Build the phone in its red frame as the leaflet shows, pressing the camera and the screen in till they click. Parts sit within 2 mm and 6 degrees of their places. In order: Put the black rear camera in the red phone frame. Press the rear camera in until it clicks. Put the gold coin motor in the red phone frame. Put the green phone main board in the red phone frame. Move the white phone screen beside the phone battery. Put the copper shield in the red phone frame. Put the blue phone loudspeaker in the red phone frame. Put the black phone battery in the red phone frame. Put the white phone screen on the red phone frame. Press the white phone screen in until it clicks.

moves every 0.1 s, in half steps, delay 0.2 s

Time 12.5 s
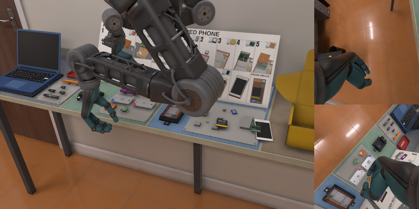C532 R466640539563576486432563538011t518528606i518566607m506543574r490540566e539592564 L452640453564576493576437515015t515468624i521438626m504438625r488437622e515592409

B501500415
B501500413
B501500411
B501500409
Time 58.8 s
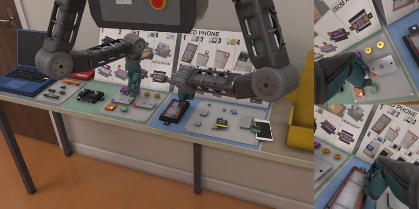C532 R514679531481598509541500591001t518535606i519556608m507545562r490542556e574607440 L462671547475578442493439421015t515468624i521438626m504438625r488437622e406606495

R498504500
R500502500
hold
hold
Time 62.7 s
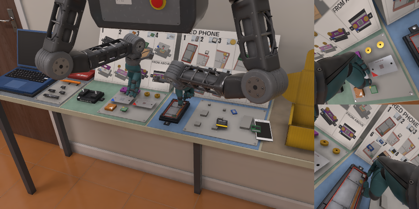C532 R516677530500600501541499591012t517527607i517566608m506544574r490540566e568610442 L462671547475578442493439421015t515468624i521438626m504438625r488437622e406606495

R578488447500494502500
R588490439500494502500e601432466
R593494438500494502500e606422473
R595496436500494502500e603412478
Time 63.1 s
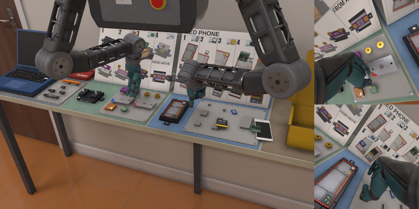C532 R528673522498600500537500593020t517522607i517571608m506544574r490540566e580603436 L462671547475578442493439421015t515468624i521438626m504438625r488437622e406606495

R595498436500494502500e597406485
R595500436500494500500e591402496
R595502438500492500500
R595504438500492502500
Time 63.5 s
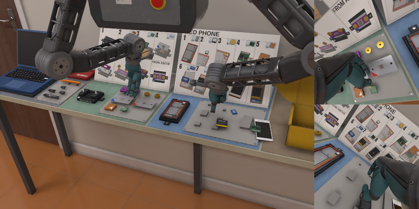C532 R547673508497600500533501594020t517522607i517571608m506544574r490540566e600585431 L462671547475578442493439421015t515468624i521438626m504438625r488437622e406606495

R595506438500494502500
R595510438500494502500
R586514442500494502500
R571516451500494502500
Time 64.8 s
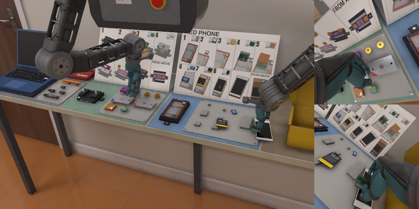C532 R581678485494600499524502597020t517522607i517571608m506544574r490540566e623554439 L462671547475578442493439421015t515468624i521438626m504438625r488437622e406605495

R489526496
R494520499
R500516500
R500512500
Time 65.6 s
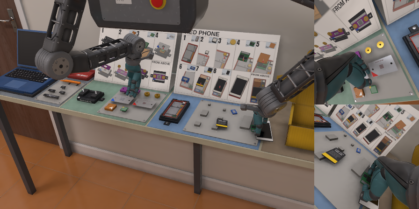C532 R579684485494600499522502598020t517522607i517571608m506544574r490540566e619559436 L462671547475578442493439421015t515468624i521438626m504438625r488437622e406605495

hold
R500500500
hold
Rt501505500i501495500
hold
Ri500495500
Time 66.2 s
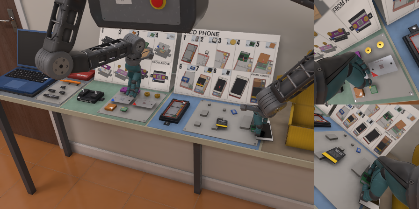C532 R579684485494600499522502598020t517522607i517571608m506544574r490540566e619560436 L462671547475578442493439421015t515468624i521438626m504438625r488437622e406605495

Rt500502500i500495500
Rt499498499i500499499
Rt499500498i500497498m500500499r500500499
Rt500504498i501495497m500500497r500500497
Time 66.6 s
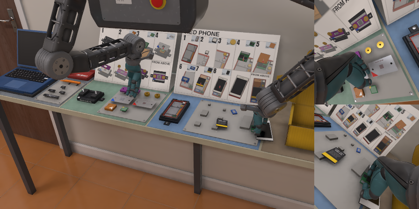C532 R579684485494600499522502598014t518526607i517566608m506544574r490540566e619560436 L462671547475578442493439421015t515468624i521438626m504438625r488437622e406605495

Ri501495498
Rt500506499i501494498m500500497r500500497
Rt500506498i501493498m500500497r500500497
Rm500500497
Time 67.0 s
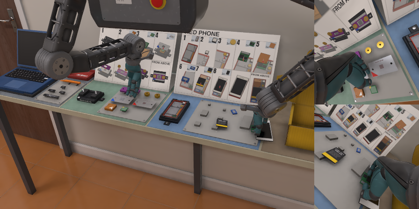C532 R579684485494600499522502598014t518526607i518566607m506544571r490540563e619560436 L462671547475578442493439421015t515468624i521438626m504438625r488437622e406605495

Rm500500497r500500497
hold
Rm500500497r500501497
hold
Rm500500497
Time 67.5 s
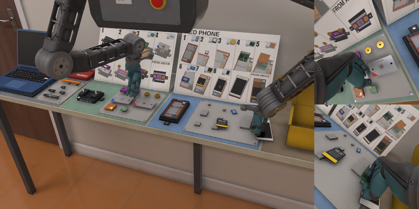C532 R579684485494600499522502598014t517526607i517566608m506544567r490540559e619560436 L462671547475578442493439421015t515468624i521438626m504438625r488437622e406605495

R500492500r500501499
R498482500500498500500
R495474503500488500500m500501499r500501499
R490472508498476500500
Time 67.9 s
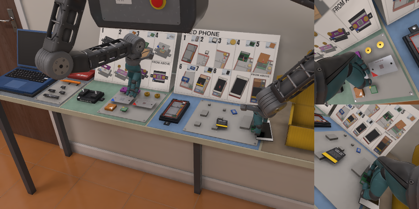C532 R579684485494600499522502598014t517526607i517566608m506544564r490541557e619559436 L462671547475578442493439421015t515468624i521438626m504438625r488437622e406605495

R473472523498454500500
R456474534498436500500
R447480538498432498500
R448486536498438498500
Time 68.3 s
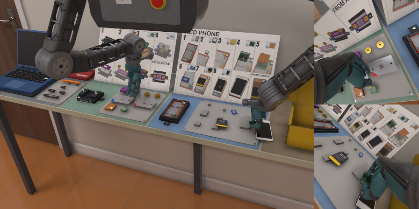C532 R577678486495600497505503600014t517526607i517566608m506545563r490542556e623554439 L462671547475578442493439421015t515468624i521438626m504438625r488437622e406605495

R450490537498444500500
R456492534498450500500
R459492530500454500500
R459494528500456500500
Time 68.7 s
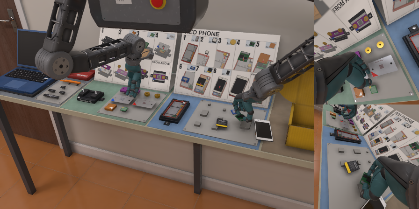C532 R566675495498600494458505591014t518526607i517566608m506545563r490542556e624556442 L462671547475578442493439421015t515468624i521438626m504438625r488437622e406605495

R461496529500458500500
R461496529500458498500
R459496528500458498500
R457496528498456500500
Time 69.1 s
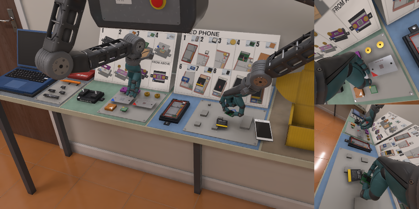C532 R558674500500600494436504576014t518526607i517566608m506545563r490542556e625560447 L462671547475578442493439421015t515468624i521438626m504438625r488437622e406605495

R452496535498450500500
R440498545500436498500
R426498552500426498500
R421498557500420500500
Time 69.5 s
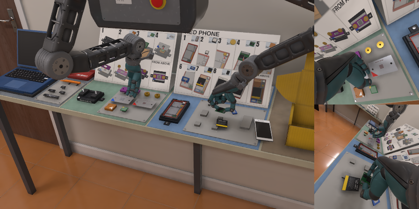C532 R550673506503600495415505553014t518526607i517566608m506545563r490542556e626566457 L462671547475578442493439421015t515468624i521438626m504438625r488437622e406605495

R421498557500418500500e472556645
R421500557500418498500
R421502555502418498500
R422502553502418500500
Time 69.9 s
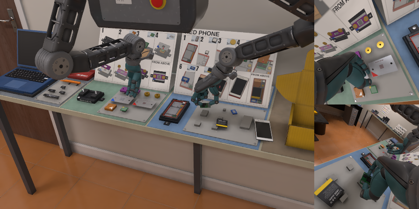C532 R535673517506600498400506501014t518526607i517566608m506545563r490542556e623578482 L462671547475578442493439421015t515468624i521438626m504438625r488437622e406606495

R426504552502418500500
R430506551502418500500
R435508546502422500500
R448510536502432500500
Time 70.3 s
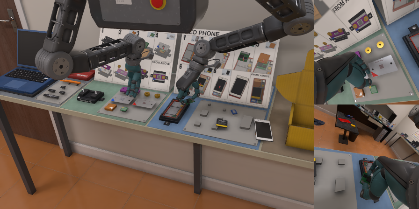C532 R520674528506600503416507446014t518526607i517566608m506545563r490542556e609586510 L462671547475578442493439421015t515468624i521438626m504438625r488437622e406606495

R465512523500446498500
R481514512500464498500
R492514507502480500500
R498514502
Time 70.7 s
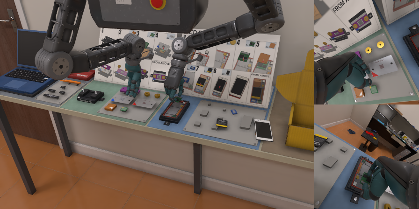C532 R509676536504600507451508413014t518526607i517566608m506545563r490542556e591589527 L462671547475578442493439421015t515468624i521438626m504438625r488437622e406606495

R500512500500498500500
R500510500
hold
hold
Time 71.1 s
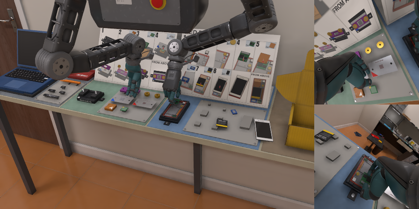C532 R508679537503600508459508409014t518526607i517566608m506545563r490542556e588590529 L462671547475578442493439421015t515468624i521438626m504438625r488437622e406606495

hold
R500502500
hold
hold
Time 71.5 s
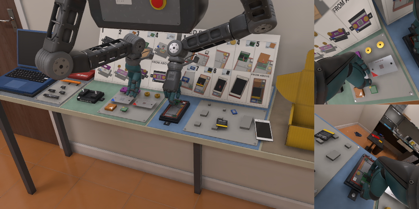C532 R508680537503600508459508409014t518526607i517566608m506545563r490542556e587590529 L462671547475578442493439421015t515468624i521438626m504438625r488437622e406606495

R502500498500498502500
R504500499499496506500
hold
hold
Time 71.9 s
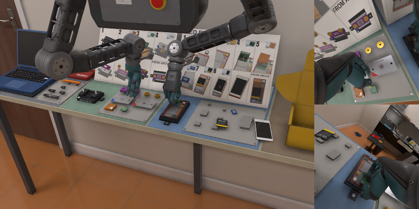C532 R508680537502600507460508409014t518526607i517566608m506545563r490542556e587590529 L462671547475578442493439421015t515468624i521438626m504438625r488437622e405606495

hold
R498502500504498501500e501494504
R498504498506496501500
R500504498
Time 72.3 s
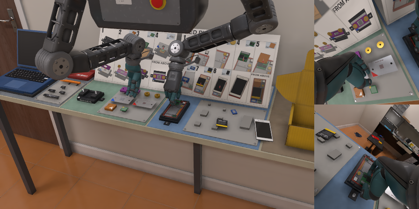C532 R508680536500600507460507408014t518526607i517566608m506545563r490542556e588590528 L462671547475578442493439421015t515468624i521438626m504438625r488437622e406606495

R500504500502498498500
R500506500
R500506502
R502508500
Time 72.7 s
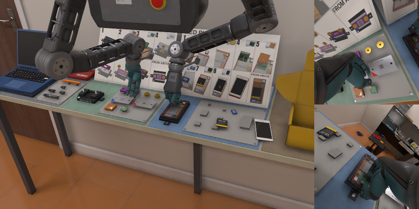C532 R508681536500599510462509408014t518526607i517566608m506545563r490542556e588590529 L462671547475578442493439421015t515468624i521438626m504438625r488437622e406606495

R500510500t499506497r500501500
R500508500
hold
hold
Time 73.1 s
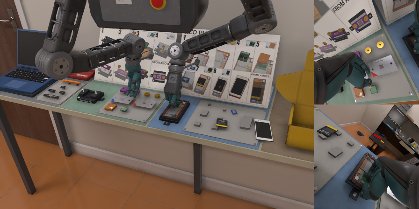C532 R508683536501599510462510408014t518526607i517566608m506545563r490543556e587591529 L462671547475578442493439421015t515468624i521438626m504438625r488437622e406606495

Rt499503499i500496499
Rt501500500i500499500
Rt500498500i500502500
Rt500496501i500504500
Rt499496500
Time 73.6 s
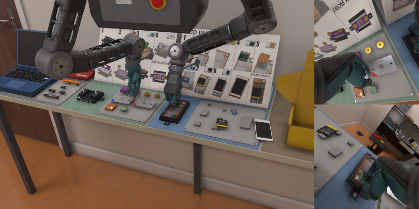C532 R508683536500599510462510408015t518526607i517566608m506545563r490543556e587591529 L462671547475578442493439421015t515468624i521438626m504438625r488437622e406606495

Rt499498500
Ri499503500
hold
R498500498
R498498498i499503501
R498496498
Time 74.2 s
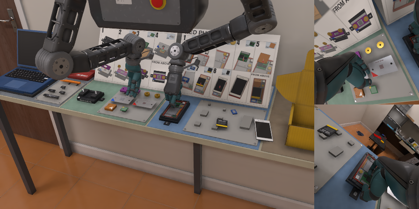C532 R508683537501599510462510408019t517523607i517569607m506545563r490543556e587591529 L462671547475578442493439421015t515468624i521438626m504438625r488437622e406606495

R498492498i499504501
R499488496496502501500
R504484501491504502500i500501500m500499504r500498504
R506482501487504501500t500501500i500499500m500499507r500499505
R506482501485504503500i500498499m500498508r500499505
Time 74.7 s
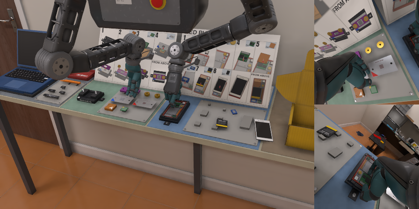C532 R508681536500600509462509408021t517522607i517572608m506545563r490543556e588590529 L462671547475578442493439421015t515468624i521438626m504438625r488437622e406606495

R502486498487504501500m500500506r500499505
Rm500500504r500499505
Rm500501503r500499504
hold
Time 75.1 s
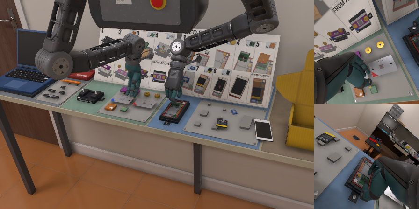C532 R509678536499600500459500409018t517523607i517571608m506543571r490541562e589590528 L462671547475578442493439421015t515468624i521438626m504438625r488437622e406606495

Rm500500501
R502498500500502500500t499495499i499506500
R504494499500510500500t498487508i498514510
R507488495500522500500t498486509i498513509
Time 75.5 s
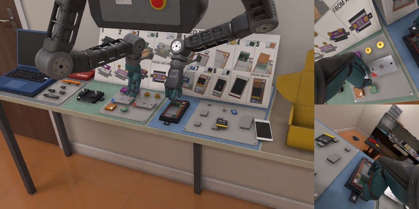C532 R509678536499600500459499409018t517524607i517571607m506544574r490540566e589590528 L462671547475578442493439421015t515468624i521438626m504438625r488437622e406606495

R517488489502544500500
R528490481502564498500e573490442
R540492474502576498500t499499501e586486422
R545492471500582498500t501500500e585484407
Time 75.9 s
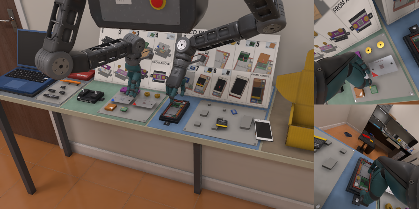C532 R511676535499600501440500420039t515510616i515584616m506544574r490540566e594589524 L462671547475578442493439421015t515468624i521438626m504438625r488437622e406606495

R548494467500584498500e579482394
R550496465500584498500
R552498464502584498500
R555498462502584498500t499500500
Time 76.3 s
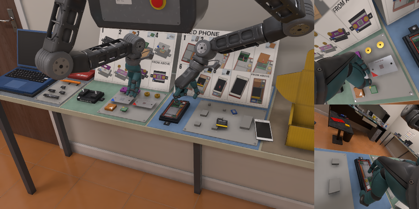C532 R520674528502600501406502466039t516509616i515584616m506543574r490540566e611586507 L462671547475578442493439421015t515468624i521438626m504438625r488437622e405606495

R555498460500584498500
R555498462498584498500
R555498462498582498500
R557500463500580498500
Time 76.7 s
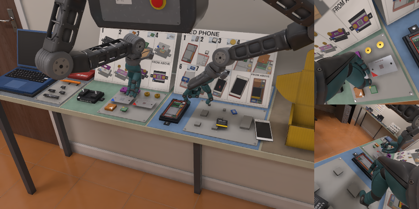C532 R531673521503600499403503524039t515509616i515584616m506543574r490540566e621582481 L462671547475578442493439421015t515468624i521438626m504438625r488437622e406606495

R557500463501580496500
R556502465499580496500
R556502465498582498500
R559502463498584498500
